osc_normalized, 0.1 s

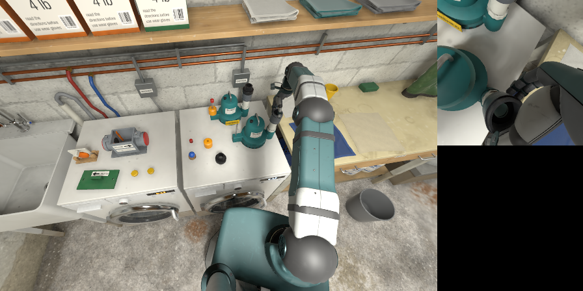R 692 54 191, -59 -14 -80, 78 19 -60, 65, tips 14 7 125, 21 87 126, 4 87 125. Base. Head 15 58. Camera 6 191 879, 51 14 -85, 26 -97 0

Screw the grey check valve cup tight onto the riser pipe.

[-0.001, -0.007, -0.001, -0.001, -0.001, -0.319, -0.03, 0.000, 0.000, 0.000, 0.000, 0.000, 0.000, 0.000, 0.000, 0.000, 0.000, 0.000, 0.000, 0.000, 0.000]
